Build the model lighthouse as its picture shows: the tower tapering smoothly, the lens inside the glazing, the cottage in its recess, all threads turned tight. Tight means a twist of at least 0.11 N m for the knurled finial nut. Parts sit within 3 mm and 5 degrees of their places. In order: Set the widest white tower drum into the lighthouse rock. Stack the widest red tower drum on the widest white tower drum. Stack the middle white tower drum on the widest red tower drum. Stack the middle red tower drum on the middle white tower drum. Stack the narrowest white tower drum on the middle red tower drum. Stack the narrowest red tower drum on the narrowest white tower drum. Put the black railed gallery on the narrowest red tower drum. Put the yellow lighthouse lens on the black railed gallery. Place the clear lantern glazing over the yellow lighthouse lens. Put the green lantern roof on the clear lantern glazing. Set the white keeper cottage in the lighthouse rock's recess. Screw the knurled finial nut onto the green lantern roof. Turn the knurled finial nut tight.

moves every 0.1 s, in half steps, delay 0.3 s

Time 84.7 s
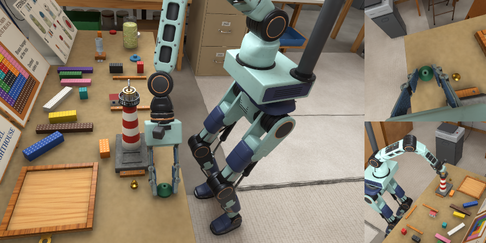C540 R503653364511585449402500480044e511522448

R497402508500500500500
R491398514500502500500
R485402519
R479404527501504499500
R471408537501506499500e549458537
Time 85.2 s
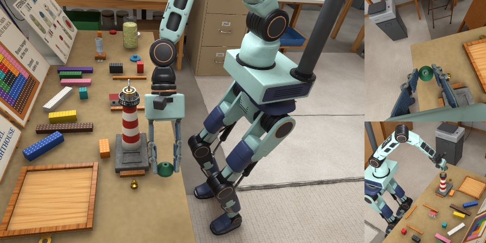C540 R503631366510585449402500480043e524507451

R465416545500508500500
R457422551500510500500
R454428557500510500500
R454436562500512500500
R449444569501514499500
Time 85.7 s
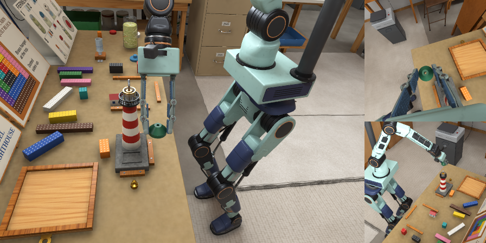C540 R495606376507585448401500487043e539494460

R449452572501514499500
R448460571500514500500
R452470567500514500500
R465484550500510500500
R477496534500506500500
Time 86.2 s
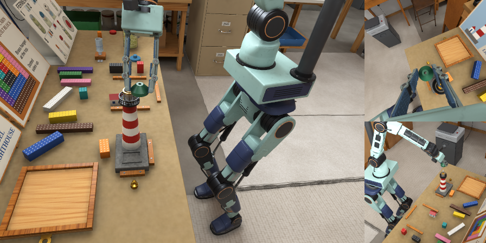C540 R480589396499585448400500501043e549488470

R488500516500504500500
hold
hold
hold
R500510500
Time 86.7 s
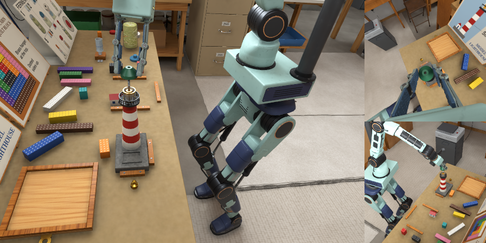C540 R474586404497585448400500507044e549488472

R500520500
R500524500
R500524500
R500530500
R500534500
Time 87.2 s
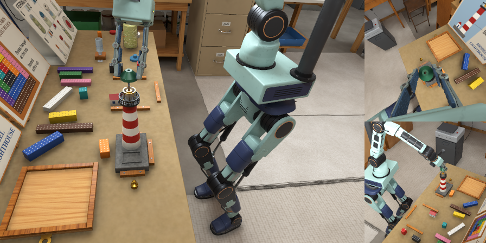C540 R474589404497585448400500507044e548488472

R500530500
R501522499
hold
R500502500
hold
